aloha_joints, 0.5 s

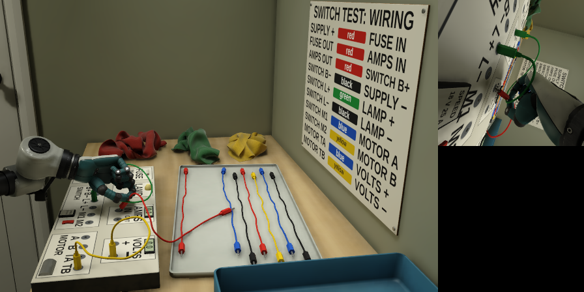R joints -13 27 104 -33 -41 -6, 431 -468 73, 29 -84 -46, 94 33 -1, 0, tips 17 38 107, 19 52 108, 6 45 63, -10 43 56, -22 42 51. Torso joints 348. Base. Camera -72 -1278 503, 65 69 -31, 73 -69 0
[-0.231, 0.473, 1.819, -0.576, -0.709, -0.105, 0.00, 0.017, 0.038, 0.107, 0.019, 0.052, 0.108, 0.006, 0.045, 0.063, -0.010, 0.043, 0.056, -0.022, 0.042, 0.051, 0.348, 0.000, 0.000, 0.000]

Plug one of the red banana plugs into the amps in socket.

[-0.243, 0.449, 1.891, -0.514, -0.761, -0.174, 0.00, 0.018, 0.046, 0.103, 0.020, 0.045, 0.104, 0.006, 0.045, 0.063, -0.011, 0.043, 0.055, -0.022, 0.042, 0.051, 0.348, 0.000, 0.000, 0.000]
